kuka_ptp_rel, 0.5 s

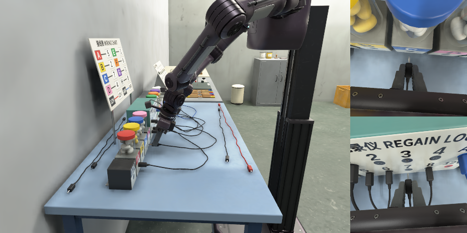R joints 42 14 -82 70 -20 -56 -81, 548 5 55, 54 0 -84, 0 -100 0, 13. L joints 75 39 -125 80 -27 -20 -51, 548 248 49, 38 0 -92, 0 -100 0, 13. Torso joints 915. Base. Camera 407 1150 462, 6 -95 -31, -100 -6 0

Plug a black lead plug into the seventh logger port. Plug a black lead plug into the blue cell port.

R: PTP_REL {A1 0.04, A2 -0.79, A3 -0.64, A4 -1.81, A5 0.84, A6 1.01, A7 -0.29}
R: GRIP(0.0)
L: PTP_REL {A1 -1.05, A2 -0.91, A3 -0.03, A4 -1.76, A5 0.78, A6 0.49, A7 -0.26}
L: GRIP(0.0)
